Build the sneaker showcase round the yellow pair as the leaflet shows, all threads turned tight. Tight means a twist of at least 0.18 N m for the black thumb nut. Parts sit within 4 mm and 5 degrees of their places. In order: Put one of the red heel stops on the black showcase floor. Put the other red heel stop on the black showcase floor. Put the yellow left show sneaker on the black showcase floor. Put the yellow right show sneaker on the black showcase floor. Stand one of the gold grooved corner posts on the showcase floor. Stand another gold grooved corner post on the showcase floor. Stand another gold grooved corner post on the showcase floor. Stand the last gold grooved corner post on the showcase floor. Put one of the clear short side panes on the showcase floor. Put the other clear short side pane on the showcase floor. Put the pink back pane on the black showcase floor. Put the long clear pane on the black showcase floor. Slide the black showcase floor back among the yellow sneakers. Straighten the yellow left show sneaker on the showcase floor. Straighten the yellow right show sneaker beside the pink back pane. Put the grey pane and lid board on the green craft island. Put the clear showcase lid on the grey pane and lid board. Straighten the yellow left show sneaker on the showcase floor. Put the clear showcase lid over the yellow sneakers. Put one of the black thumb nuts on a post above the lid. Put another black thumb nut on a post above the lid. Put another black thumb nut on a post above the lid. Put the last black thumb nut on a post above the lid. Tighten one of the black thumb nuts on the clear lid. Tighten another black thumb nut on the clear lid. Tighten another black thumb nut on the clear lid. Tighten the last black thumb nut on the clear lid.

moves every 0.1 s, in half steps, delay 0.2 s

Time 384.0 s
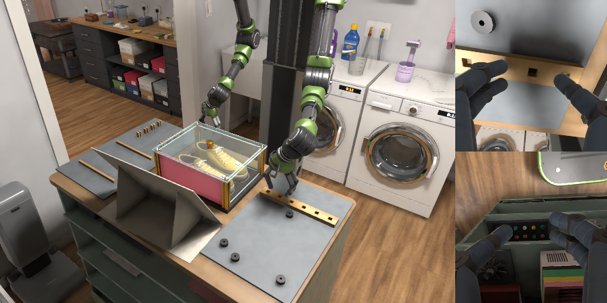C533 R478728652500600500584500445042t500470645i512529647m488529647e528623704 L549701498503600499416504554053t500535645i512466646m488466646e587626570

hold
hold
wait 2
R500500500 L499498504
hold
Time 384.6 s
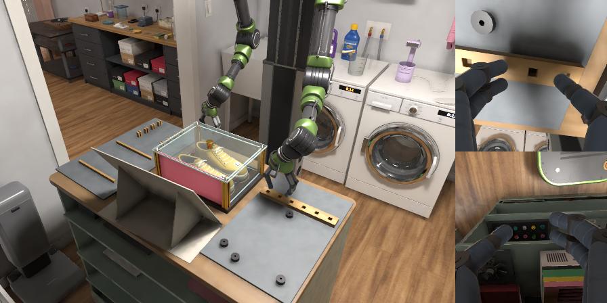C533 R478727652500600500584500446042t500470645i512529647m488529647e528623704 L549701498503600498416504555053t500535645i512466646m488466646e587626569

hold
L502498502
R502500502
hold
B501504499
B506516495
B511531491
